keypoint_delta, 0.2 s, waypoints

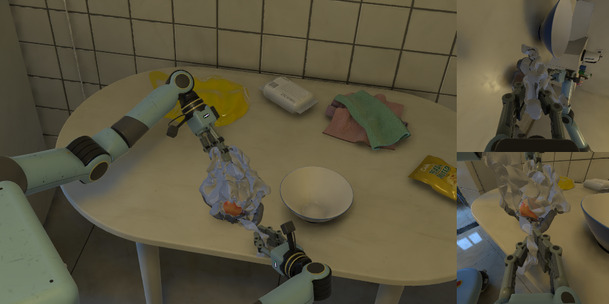R 89 1196 990, -51 29 81, 85 1 53, 1. L 2 1110 1174, 53 62 -58, 42 -78 -46, 7. Camera 1234, 1 68 73, 100 -1 0

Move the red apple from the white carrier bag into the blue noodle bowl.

R502501498495498498503498503 L504460495484526510486515509
